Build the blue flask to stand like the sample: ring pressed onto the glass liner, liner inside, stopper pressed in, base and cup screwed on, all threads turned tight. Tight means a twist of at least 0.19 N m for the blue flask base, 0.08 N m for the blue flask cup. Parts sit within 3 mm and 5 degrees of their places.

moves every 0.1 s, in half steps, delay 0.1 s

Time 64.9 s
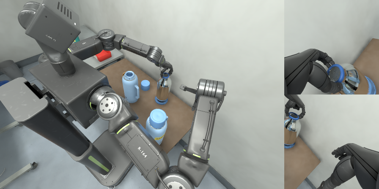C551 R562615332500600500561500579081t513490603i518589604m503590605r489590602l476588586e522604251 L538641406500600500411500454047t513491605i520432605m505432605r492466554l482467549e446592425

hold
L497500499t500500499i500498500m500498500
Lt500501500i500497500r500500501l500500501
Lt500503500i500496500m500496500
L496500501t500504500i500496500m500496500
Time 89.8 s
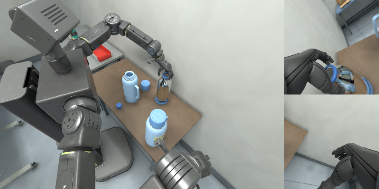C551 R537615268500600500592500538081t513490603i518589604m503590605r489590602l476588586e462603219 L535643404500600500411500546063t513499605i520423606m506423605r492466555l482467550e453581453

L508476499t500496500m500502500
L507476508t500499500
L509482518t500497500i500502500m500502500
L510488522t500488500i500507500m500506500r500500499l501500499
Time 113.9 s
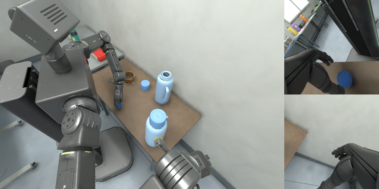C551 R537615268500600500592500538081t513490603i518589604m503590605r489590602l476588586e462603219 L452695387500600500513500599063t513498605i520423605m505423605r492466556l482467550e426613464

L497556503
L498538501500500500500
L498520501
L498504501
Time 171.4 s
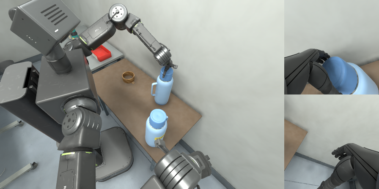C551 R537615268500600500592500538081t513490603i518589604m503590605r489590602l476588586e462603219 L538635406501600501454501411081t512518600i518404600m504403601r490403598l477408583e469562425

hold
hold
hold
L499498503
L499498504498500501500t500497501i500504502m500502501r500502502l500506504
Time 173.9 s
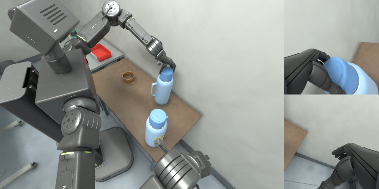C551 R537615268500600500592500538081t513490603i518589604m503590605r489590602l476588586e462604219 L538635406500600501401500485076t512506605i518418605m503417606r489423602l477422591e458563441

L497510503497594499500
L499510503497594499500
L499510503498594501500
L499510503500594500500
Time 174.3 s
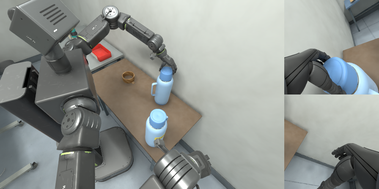C551 R537615268500600500592500538081t513490603i518589604m503590605r489590602l476588586e462603219 L538635406500600500408500540076t512506605i518418605m503417606r489423602l477422591e454571449

L499510503497594499500
L498510501497594499500e530570489
L496510501498594501500e543556472
L496510501498594501500t497469502i499518501m501511500r501503500e551544459
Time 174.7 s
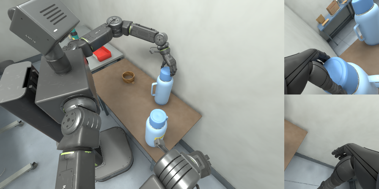C551 R537614268500600500592500538081t513490603i518589604m503590605r489590602l476588586e462603219 L539635406500600501442500582076t515506605i517418605m503417606r489424602l477422591e456584450

L496510501498586501500e553534452
L498510501498572501500t495469501i500518501
L498510501498546501500
Lt494469501
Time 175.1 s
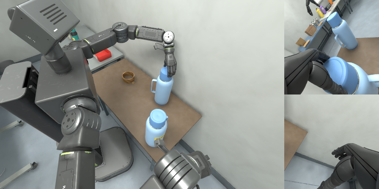C551 R537615268500600500592500538081t513490603i518589604m503590605r489590602l476588586e462603219 L539635406500600500488500599075t515505605i517418605m503417606r489424602l477422591e466590442

hold
L496508501500504500500
Lt493470501i501519501r501504501
hold
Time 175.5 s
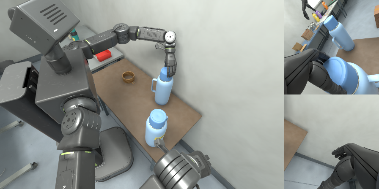C551 R537615268500600500592500538081t513490603i518589604m503590605r489590602l476588586e462603219 L539635406500600500491500600075t514505605i517417605m503417606r489423602l477422591e467590441

L496506501
L496502501t496478502i500514502m501509500r500502500
Lt499492501i500505501m500503500r500501500
Lt501500500i500499500m500499500r500499500
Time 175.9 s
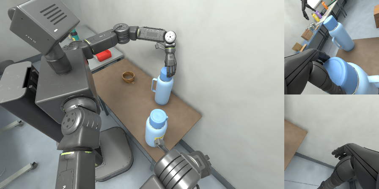C551 R537615268500600500592500538081t513490603i518589604m503590605r489590602l476588586e462603219 L539635406500600500491500600076t512505605i517417605m504417605r489423602l477422591e467590441

Lt500501499i500499500m500499500r500499500l500499499
Lt499501499i500498500m500498500r500498500l500498499
L496500501t499502499i500498500m500498500r500497500l500497499
Lt499506497i500497500m500493499r500493500l500495498
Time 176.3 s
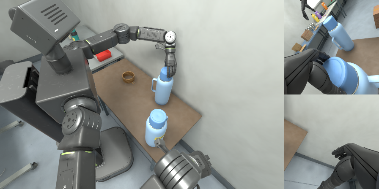C551 R537615268500600500592500538081t513490603i518589604m503590605r489590602l476588586e462603219 L539635406500600500492500600080t513508603i517414605m503415605r489421602l477421590e467590441

Lt498511495i500488494m500489496r500487498l500489494
Lt499509496i500488494r500485496
Lt501505498i500491495l500493495
L496496501i500494497m500498499r500494497
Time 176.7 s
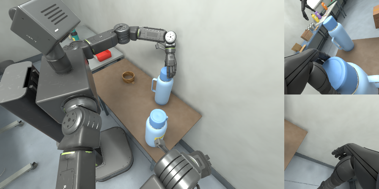C551 R537615268500600500592500538081t513490603i518589604m503590605r489590602l476588586e462603219 L539635406500600500492500600081t512518599i517404601m503404602r489405599l477410584e467590441

L496476499t501500500i500497497l500497498e501478496
L496450499i500500499m500498499r500498499e500462494
L492426501t498503499i500498498m500496498r500496498l499493494e498450494
L487412500t500502499i500500499m500498498r500498499l500496497e494446496
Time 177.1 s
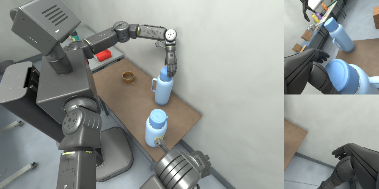C551 R537615268500600500592500538081t513490603i518589604m503590605r489590602l476588586e462604219 L538630406500600500492500600081t513518599i517402599m503402601r489402598l477408583e467588441

L478414499t501506497i500495496m500494496r500494495l499493494e485444501
L470420498t500502499i500499499m500499499r500499499l499497497e479446507
L453432498t498505496i500494496m500494496r500494496l499496496e465452521
L437442497t499503497i500498498m500498498r500498499l499497497
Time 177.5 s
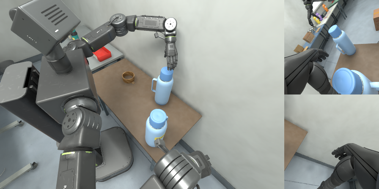C551 R537615268500600500592500538081t513490603i518589604m503590605r489590602l476588586e462604219 L535616405500600500492500600081t512523597i517399597m503398598r489398595l476403578e464578441

L421456494t501507493i500493494m500493494r500493494l498493493
L413466493t501503497i500498498m500498498r500498498l499497497
L410478491t501504497i500495496m500495496r500495496l499496495
L417488493t500502497e440490540
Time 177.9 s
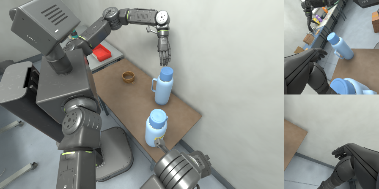C551 R537615268500600500592500538081t513490603i518589604m503590605r489590602l476588586e462604219 L522608404501600500492500600081t512529591i517393592m503393593r489392590l475397573e454572448

L443494495i500497498
hold
hold
hold
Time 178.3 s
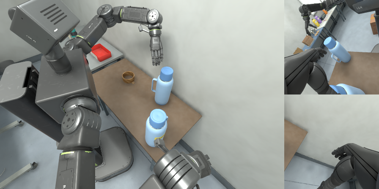C551 R537614268500600500592500538081t513490603i518589604m503590605r489590602l476588586e462603219 L513607403500600500492500600081t512531589i518390590m503390591r489389588l474395569e446571454

hold
L496500501
hold
hold
hold
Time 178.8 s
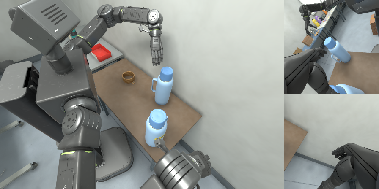C551 R537615268500600500592500538081t513490603i518589604m503590605r489590602l476588586e462604219 L514607403500600500492500600081t512531588i518390590m503390591r489389588l474395569e446571454

hold
hold
hold
hold
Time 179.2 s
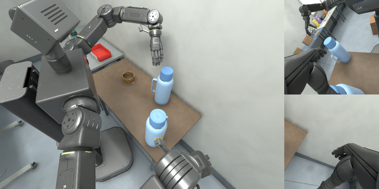C551 R537615268500600500592500538081t513490603i518589604m503590605r489590602l476588586e462603219 L514607403500600500492500600081t512531588i518390590m503390591r489389588l474395569e446571454

hold
hold
hold
hold
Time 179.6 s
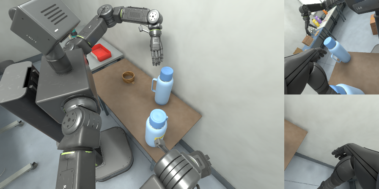C551 R537615268500600500592500538081t513490603i518589604m503590605r489590602l476588586e462603219 L514607403500600500492500600081t512531588i518390590m503390591r489389588l474395569e446571454

done
